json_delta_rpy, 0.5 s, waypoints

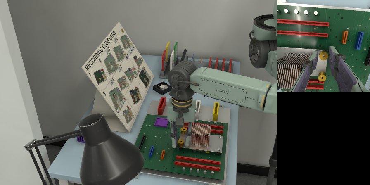R 486 272 60, 1 1 -100, 100 6 1, 27. Base. Camera 359 1136 809, 24 -81 -54, -97 -26 -5

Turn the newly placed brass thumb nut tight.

{"arm": {"position": {"x": 1.0, "y": 0.6, "z": 0.3}, "rotation": {"roll": -0.2, "pitch": 0.1, "yaw": 44.3}, "grip": 0.08}, "base": {"forward": -0.1, "left": 0.0, "turn_left": 0.0}}
